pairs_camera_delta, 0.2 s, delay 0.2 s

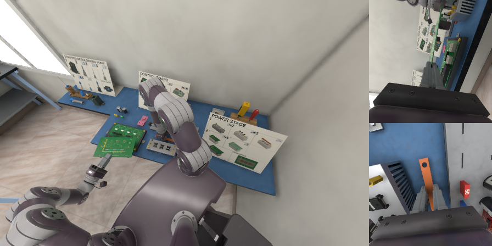R -151 111 916, 0 54 84, 27 -81 52, 17. L -453 199 739, 38 -78 49, -1 53 85, 2. Base. Head -49 57. Camera 845, 0 -54 -84

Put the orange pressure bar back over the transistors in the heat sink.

R: position x=+0 y=-7 z=-11 grip=-17 | L: position x=+0 y=+0 z=+0 rotation rx=+0.2 ry=+0.1 rz=-0.1 grip=-2
